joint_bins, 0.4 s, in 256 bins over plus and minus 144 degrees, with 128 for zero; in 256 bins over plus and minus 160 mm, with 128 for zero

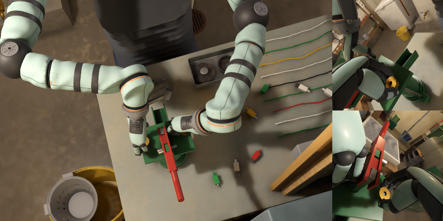R joints 99 46 -84 97 93 -101 130, 571 -103 222, 0 1 -100, 92 -40 -1, 20, tips 8 22 104, 23 54 106, 6 57 105. L joints 84 23 -46 50 133 -106 -33, 572 7 221, 0 0 -100, 28 96 0, 21, tips 13 -21 104, 22 -55 106, 4 -55 105. Torso joints 246. Base. Camera 879 -21 1303, -33 0 -94, 26 96 -9

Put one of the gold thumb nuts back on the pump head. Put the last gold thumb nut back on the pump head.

119 136 138 130 123 155 73 101 129 122 128 128 134 128 128 135 128 125 139 121 155 101 152 173 105 128 134 128 128 120 128 128 121 128 128 128 128 128
